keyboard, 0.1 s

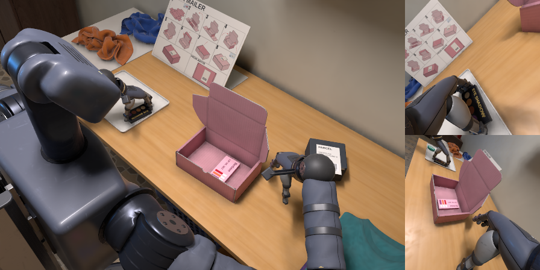R 246 808 588, 0 100 3, -12 -3 99, 96, tips 15 -12 123, 21 105 124, 4 106 125, -13 106 122, -28 104 102. L -208 952 1001, -1 100 0, -76 -1 -65, 91, tips 15 6 124, 21 -100 126, 4 -100 125, -12 -99 122, -28 -102 104. Base. Camera 1752, 3 73 68, 100 -4 0

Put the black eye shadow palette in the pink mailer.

L> r6 x15
